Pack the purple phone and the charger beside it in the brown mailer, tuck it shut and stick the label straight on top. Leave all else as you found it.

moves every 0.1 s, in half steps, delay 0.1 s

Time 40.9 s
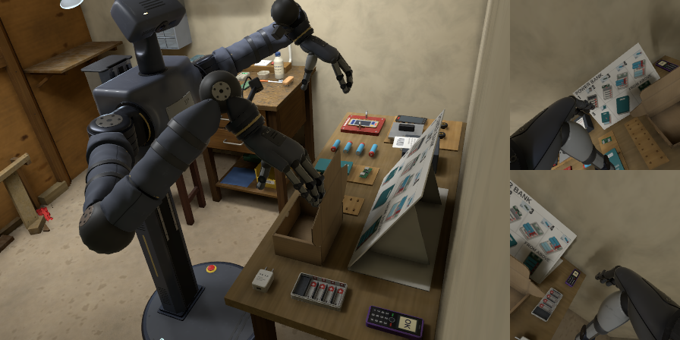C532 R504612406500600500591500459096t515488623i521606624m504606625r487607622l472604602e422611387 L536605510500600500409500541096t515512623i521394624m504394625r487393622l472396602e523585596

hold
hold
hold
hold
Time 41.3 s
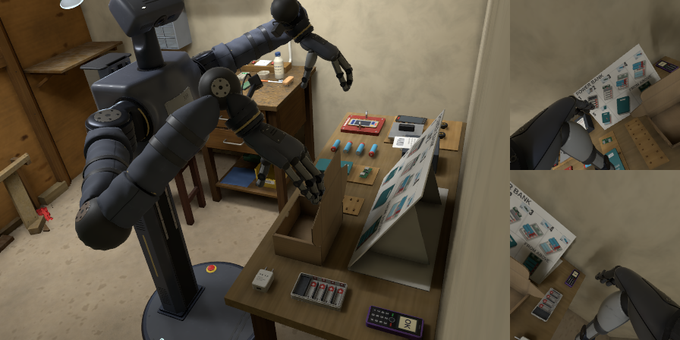C532 R504611406500600500591500459096t515488623i521606624m504606625r487607622l472604602e421608387 L536604510500600500409500541096t515512623i521394624m504394625r487393622l472396602e523582596

hold
hold
R500502504503500501500
R504504509507498500500
R505506516513498499500
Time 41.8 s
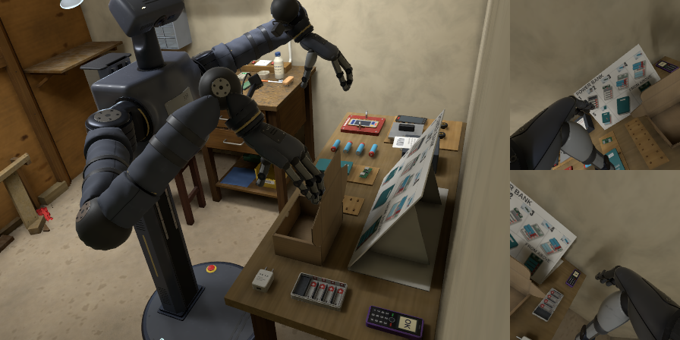C532 R504612407500600501591501459096t515488623i521606624m504606625r487607622l472604602e421608387 L536604510500600500409500541096t515512623i521394624m504394625r487393622l472396602e523582596

R504506521518498498500
R506506527522498498500e494506499
R507508533528496496500e492506498
R509508540534496497500e492510498
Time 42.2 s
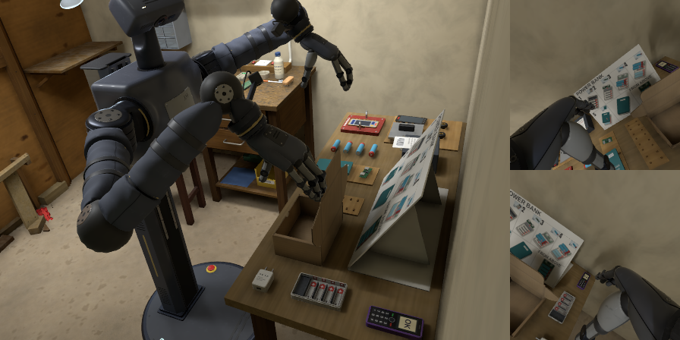C532 R505613413501599516592505461096t515488623i521606624m504606625r487607622l472604602e421610387 L536604510500600500409500541096t515512623i521394624m504394625r487393622l472396602e523582596

R508504545539498498500e498514501
R506500551545500500500e496514500
R506496553549500499500e493516500
R506486553557500499500e490516499
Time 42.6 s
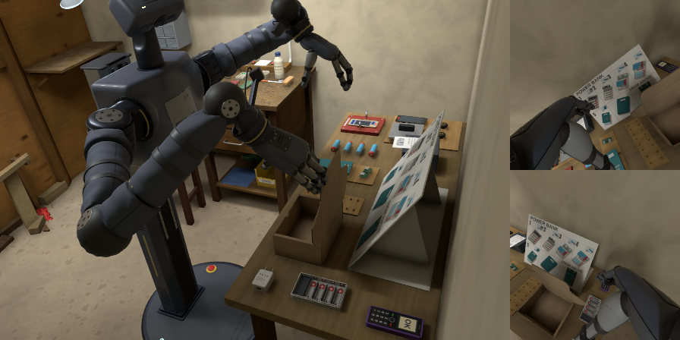C532 R507614424502589546593515466096t515488623i521606624m504606625r487607622l472604602e420612387 L536604510500600500409500541096t515512623i521394624m504394625r487393622l472396602e523582596

R505478552563502502500e494520502
R504468550567504504500e491520501
R503458546571506507500e491520501
R502446537576508508500e489522502
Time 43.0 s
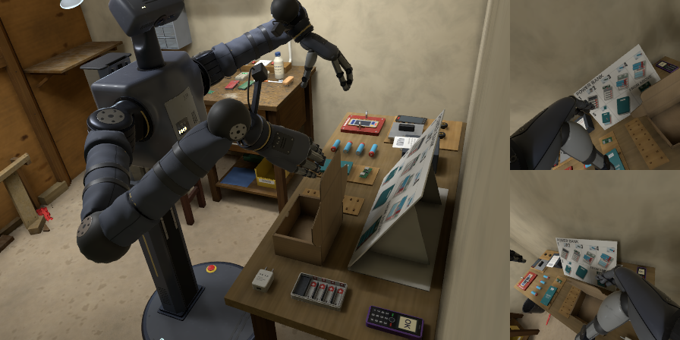C532 R508607437502557582592532475096t515488623i521606624m504606625r487607622l472604602e419616388 L536604510500600500409500541096t515512623i521394624m504394625r487393622l472396602e523582596

R504436524581508512500e487522501
R505428508586508516500e487520501
R508422490591510520500e488526503
R512420471593510523500e485524503
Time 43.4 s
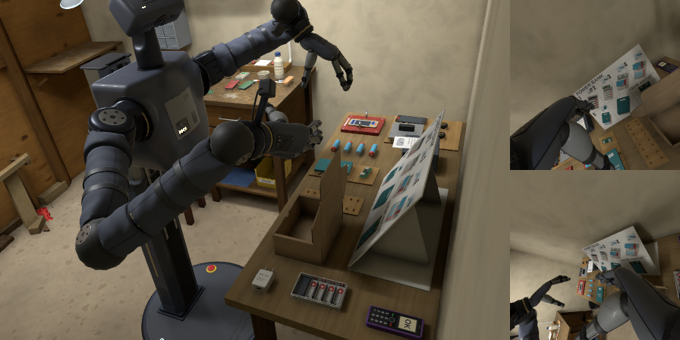C532 R509590442506498600586550496096t515488623i521606624m504606625r487607622l472604602e416621388 L536604510500600500409500541096t515512623i521394624m504394625r487393622l472396602e523582596

R516424454596508524500e485522503
R520432442596508524500e486524504
R526450438593508526500e486520504
R538476445589508528500e488516503
